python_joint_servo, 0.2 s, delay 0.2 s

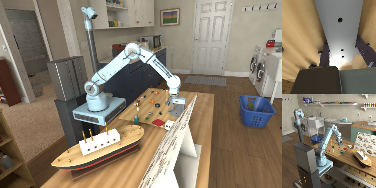R joints -10 47 3 90 -16 49 -88, 621 119 862, 1 0 -100, 100 -1 1, 58. Torso joints 506. Base. Camera 840 -836 1390, -40 83 -39, 91 41 -6
arm.servo_j([-0.174, 0.824, 0.056, 1.574, -0.286, 0.854, -1.530])
arm.gripper.move(0.058)
torso.move(0.506)
base.move(0.000, 0.000, 0.000)

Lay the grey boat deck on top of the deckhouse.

arm.gripper.move(0.048)
